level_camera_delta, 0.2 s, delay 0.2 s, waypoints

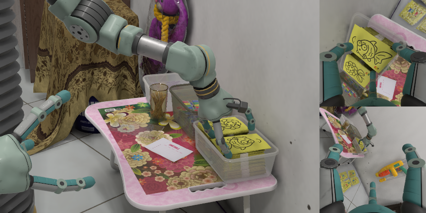R -152 427 757, 59 7 80, 76 -39 -52, 142, tips 0 -82 147, 71 41 147, -71 41 147. L 198 643 1186, 43 89 13, -18 23 -96, 101, tips 0 59 146, 51 -29 146, -51 -29 146. Camera 1001, 1 43 90, 100 -3 0

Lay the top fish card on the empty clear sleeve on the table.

R500500500 L500502500500500500499t500496500i500500501m503502500
